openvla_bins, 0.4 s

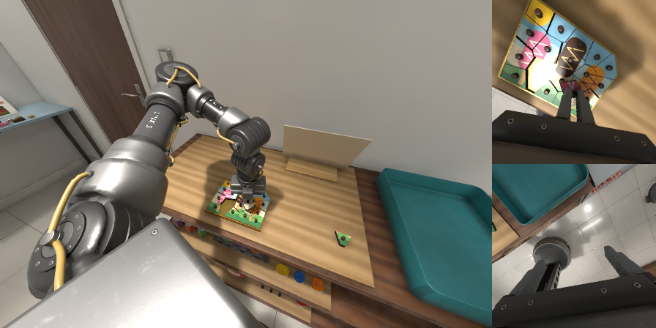R 565 242 94, 0 77 64, 76 41 -50, 110. L 8 133 604, 1 69 72, 100 3 -4, 10. Base. Head 41 39. Camera 567, 0 -77 -64

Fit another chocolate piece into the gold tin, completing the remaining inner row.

128 128 128 128 128 128 255 103 121 138 128 83 91 19 128 128 128 128 128
